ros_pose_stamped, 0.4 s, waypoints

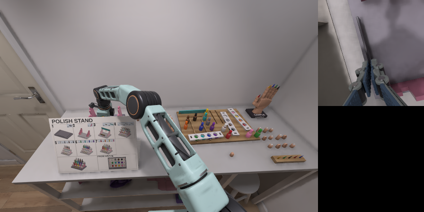R 565 453 59, -1 15 -99, 100 1 -1, 3. Base. Head -2 40. Camera 5 132 713, 76 -3 -65, -3 -100 0
pose: {position: {x: 0.5653, y: 0.4525, z: 0.0588}, orientation: {x: -0.702, y: -0.708, z: -0.052, w: 0.058}}
gripper: {position: 0.0028}
base: {forward: 0.0000, left: 0.0000, turn_left: 0.000}
head: {pan: -0.034, tilt: 0.703}

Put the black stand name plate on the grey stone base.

pose: {position: {x: 0.5653, y: 0.4525, z: 0.0508}, orientation: {x: -0.702, y: -0.708, z: -0.052, w: 0.058}}
gripper: {position: 0.0000}
base: {forward: 0.0000, left: 0.0003, turn_left: 0.000}
